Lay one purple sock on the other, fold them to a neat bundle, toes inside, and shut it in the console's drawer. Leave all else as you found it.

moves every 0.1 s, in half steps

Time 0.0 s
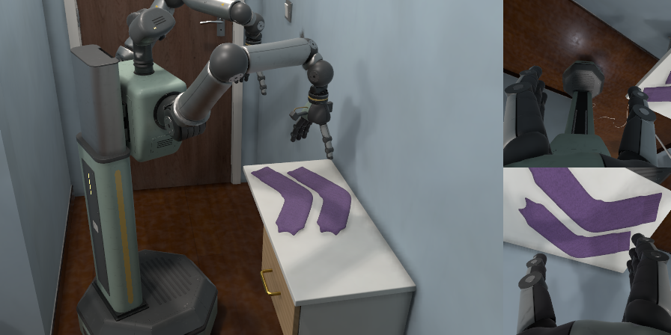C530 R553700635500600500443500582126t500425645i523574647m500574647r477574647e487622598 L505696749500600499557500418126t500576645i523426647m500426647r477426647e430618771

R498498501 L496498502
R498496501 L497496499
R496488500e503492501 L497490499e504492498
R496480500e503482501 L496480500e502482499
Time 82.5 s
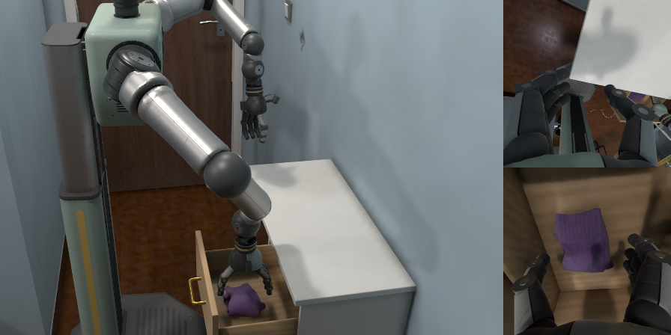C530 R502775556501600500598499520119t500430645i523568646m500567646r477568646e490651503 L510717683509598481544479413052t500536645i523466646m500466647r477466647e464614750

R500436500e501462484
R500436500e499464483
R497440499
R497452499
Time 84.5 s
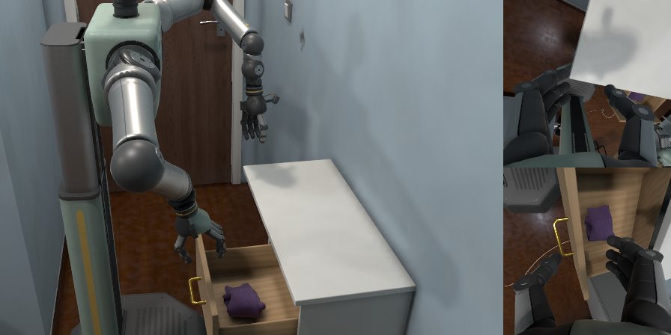C530 R473741549529595506594470519066t500451645i523536646m500535646r477536646e449631475 L510717683509598481544479413052t500536645i523466646m500466647r477466647e464614750

R448502488502500490500t500510500i500490500m500495500r500490500
R448504487502500490500t500510500i500495500m500495500r500495500
R445508486502502490500t500510500i500496500m500496500r500496500e491534504
R442510485501502488500t500511500i500498500r500498500
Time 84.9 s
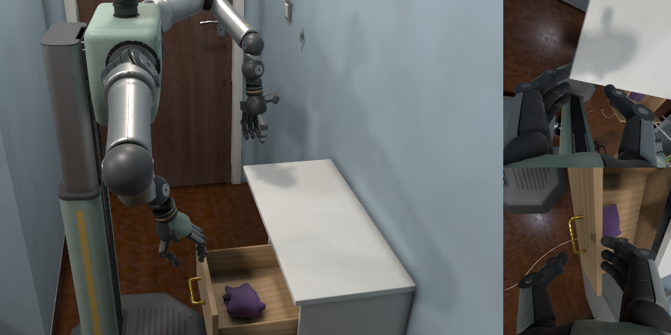C530 R462742547534594508592465518049t500462645i523529646m500529647r477529647e445633475 L510717683509598481544479413052t500536645i523466646m500466647r477466647e464614750

R437520483502502486500t500501500m500499500
R439546482501500482500t500504499i500497500m500497500r500497500e491586519
R448572488502500481500t500502500i500499500m500499500r500499500e479594525
R460590494502502481500t500505500i500501500r500501500e468596530
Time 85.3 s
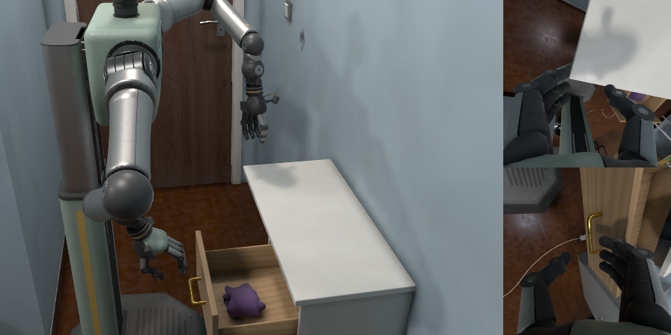C530 R450754543545589509587454518043t500466645i523527646m500527646r477527646e442649478 L510717683509598481544479413052t500536645i523466646m500466647r477466647e464614750

R476600496503502483500t500502500i500501500m500501500r500501500
R488602499503500483500t500503499i500499500m500499500r500499500
R501594502502500486500t500502500i500501500m500501500r500501500
R516566506502500490500i500499500m500499500r500499500
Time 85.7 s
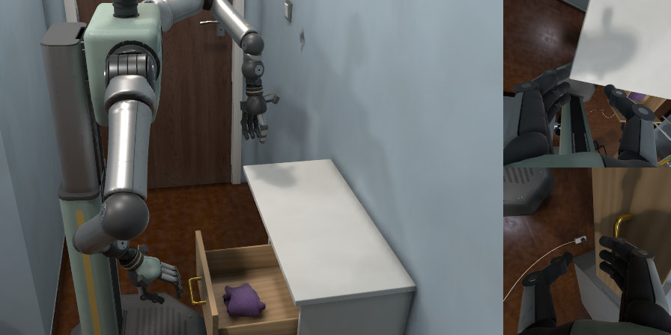C530 R449775544556582512581443516040t500469645i523527646m500527646r477527646e438667487 L510717683509598481544479413052t500536645i523466646m500466647r477466647e464614750

R529536506t500502500i500501500m500501500r500501500
R533514505
R534504507t500501500
R552498512500500500500
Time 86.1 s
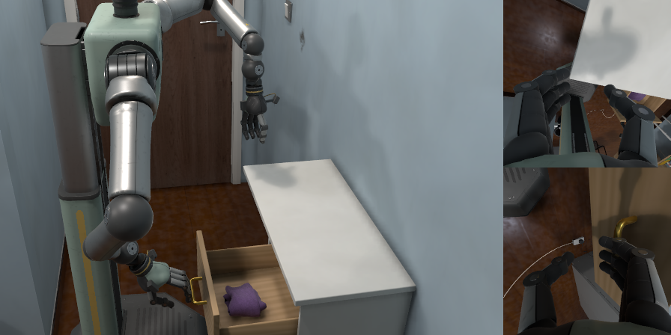C530 R455778545556582512580443517038t500470645i523526646m500526646r477527646e440669488 L510717683509598481544479413052t500536645i523466646m500466647r477466647e464614750

R578498517e537490499
R592498519i500503501e544488500
R595498520m500503501
R595498520i500504501r500503501
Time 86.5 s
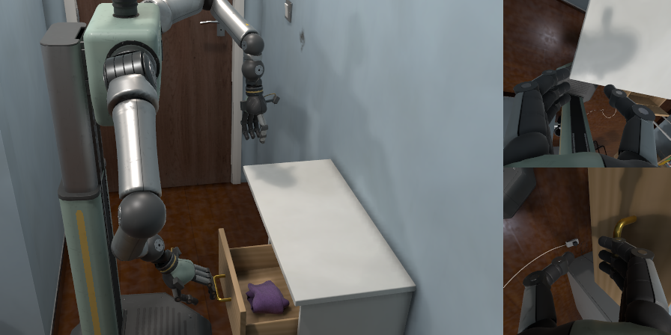C530 R474778548557582512580442516038t500471645i523526646m500526646r477526646e447667488 L510717683509598481544479413052t500536645i523466646m500466647r477466647e464614750

R595498520m500504501
R592498519i500505501r500503501
R588498519m500504501
R580498516e536492508
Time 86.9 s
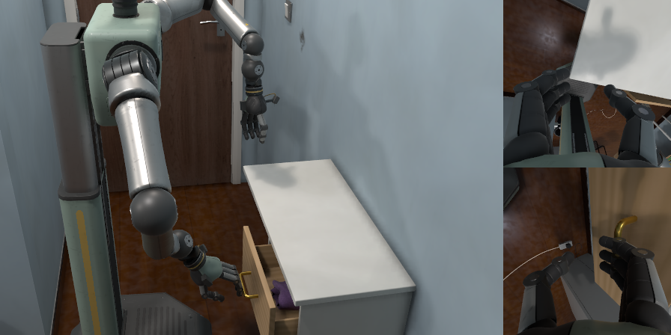C530 R492778552557582512580442516039t500471645i523527646m500527647r477527647e453666489 L510717683509598481544479413052t500536645i523466646m500466647r477466647e464614750

R571496516i500505501r500503500
R559496513m500504500
R546496510
R532496507i500505501
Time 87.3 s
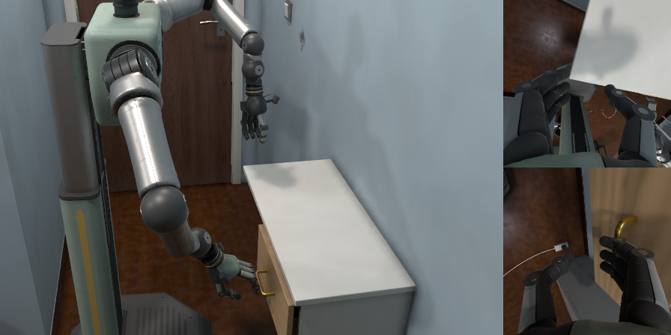C530 R502778554556582512580442516039t500471645i523527647m500528646r477528647e458665490 L510717683509598481544479413052t500536645i523466646m500466647r477466647e464614750

R520496504
R512496503
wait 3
Rm500503501
R507496501
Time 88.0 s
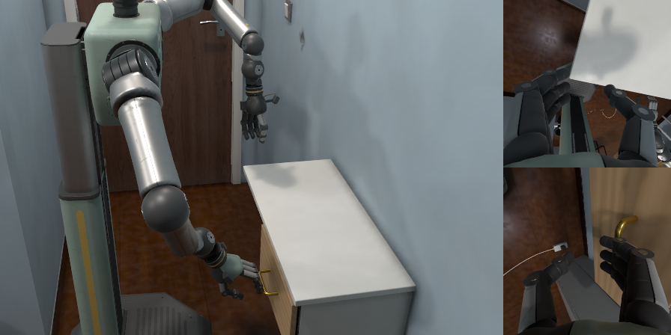C530 R504778555556582512580443516040t500471645i523527647m500528646r477528647e459665490 L510717683509598481544479413052t500536645i523466646m500466647r477466647e464614750

R508496503
R510496502
R510496502
R510496502i500505500
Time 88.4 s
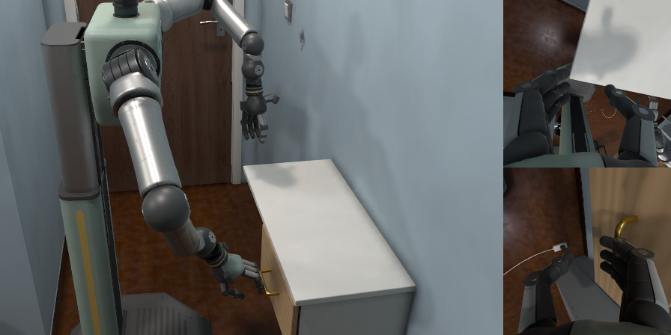C530 R505778555556582512580442516040t500471645i523528647m500528647r477528647e459665490 L510717683509598481544479413052t500536645i523466646m500466647r477466647e464614750

R508498503
R508498503r500501501
R508496503
R510496502i500505501
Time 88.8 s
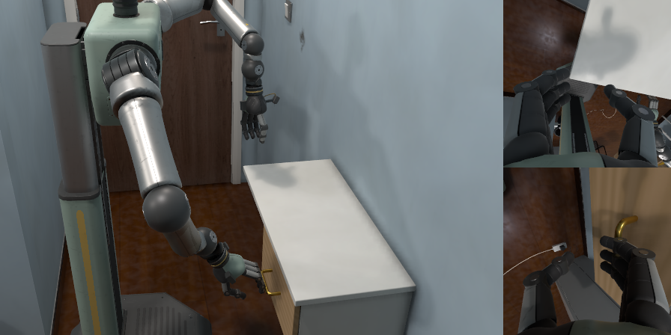C530 R506778555556582512580442516040t500471645i523528646m500528647r477528647e459665491 L510717683509598481544479413052t500536645i523466646m500466647r477466647e464614750

hold
R512498503
hold
R500498500500500500500m500504500r500502500
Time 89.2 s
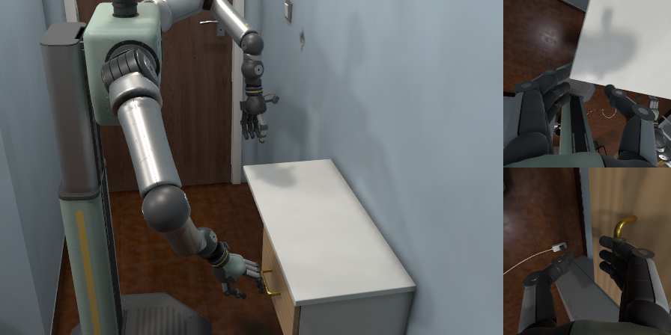C530 R506778555557582512580442516039t500471645i523527646m500527647r477527647e459665491 L510717683509598481544479413052t500536645i523466646m500466647r477466647e464614750

hold
hold
R501498502r500500499
hold
hold
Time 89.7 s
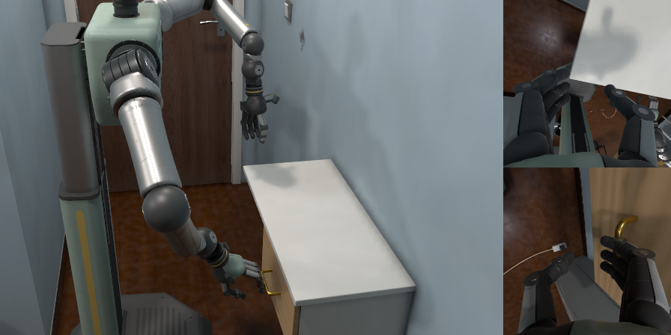C530 R505778555557582512580442517041t500471645i523529647m500529647r477528646e459665491 L510717683509598481544479413052t500536645i523466646m500466647r477466647e464614750

R487494500
R470492496i500504501m500502500
R445486490i500500501m500499500
R427478485i500497499m500498500
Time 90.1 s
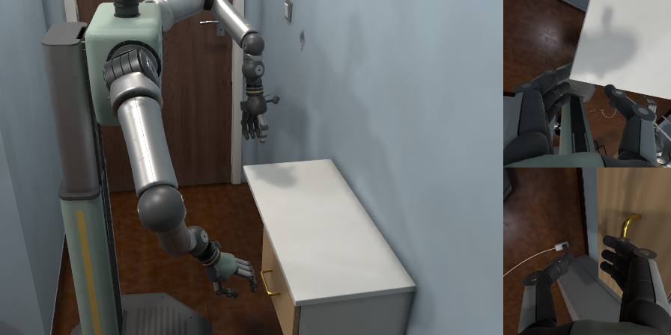C530 R498776553556582512580443516042t500471645i523532648m500530647r477528646e456664489 L510717683509598481544479413052t500536645i523466646m500466647r477466647e464614750

R422468483i500496499m500497500
R430462486m500498500
R451466489
R471476494i500499500
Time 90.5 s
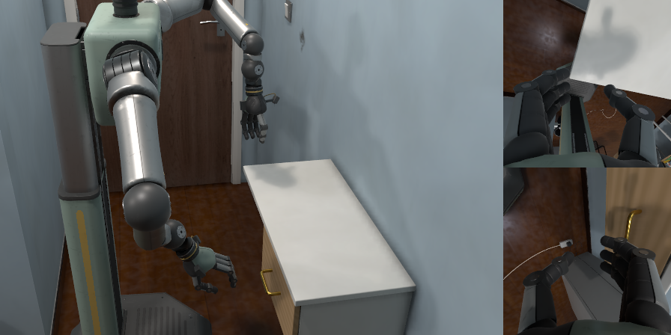C530 R485769551556582512580443517040t500471645i523529647m500528647r477528646e450660485 L510717683509598481544479413052t500536645i523466646m500466647r477466647e464614750

R487486500
hold
hold
hold
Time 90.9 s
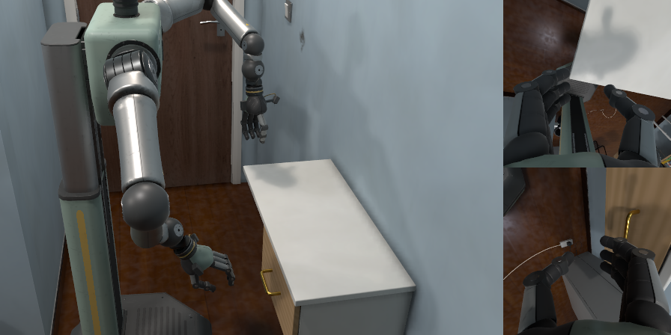C530 R484768551556582512580443517040t500471645i523528647m500528647r477528646e449659484 L510717683509598481544479413052t500536645i523466646m500466647r477466647e464614750

hold
hold
hold
hold
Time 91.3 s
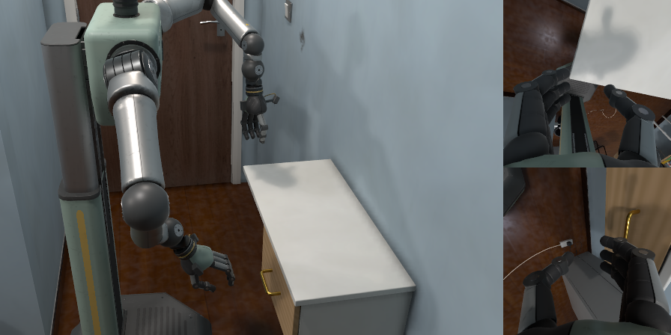C530 R484768551556582512580443517040t500471645i523528647m500528647r477528646e449660484 L510717683509598481544479413052t500536645i523466646m500466647r477466647e464614750

hold
hold
hold
hold
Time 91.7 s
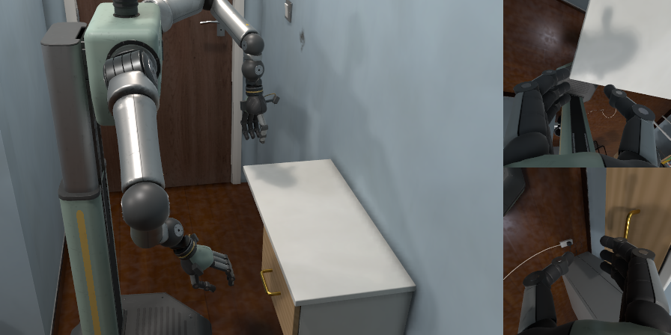C530 R484768551556582512580443517040t500471645i523528647m500528647r477528646e449660484 L510717683509598481544479413052t500536645i523466646m500466647r477466647e464614750

done
